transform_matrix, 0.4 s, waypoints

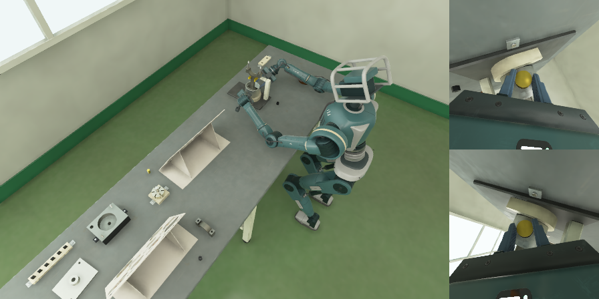R 662 -150 67, 39 72 -57, -84 3 -54, 33. L 667 -17 66, 34 -75 -57, 84 -3 54, 33. Base. Camera -46 1217 1409, 35 -47 -81, -82 -58 -1
right matrix: 0.376 -0.839 0.394 0.662 -0.689 0.031 0.724 -0.150 -0.620 -0.543 -0.566 0.067; gripper: 0.033
left matrix: 0.418 0.843 0.339 0.667 0.663 -0.028 -0.748 -0.017 -0.621 0.537 -0.570 0.066; gripper: 0.033
base: 0.000 0.000 0.000

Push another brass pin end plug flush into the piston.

right matrix: 0.386 -0.836 0.390 0.663 -0.689 0.020 0.725 -0.144 -0.614 -0.548 -0.568 0.067; gripper: 0.025
left matrix: 0.418 0.843 0.339 0.665 0.663 -0.027 -0.748 -0.023 -0.622 0.538 -0.570 0.066; gripper: 0.025
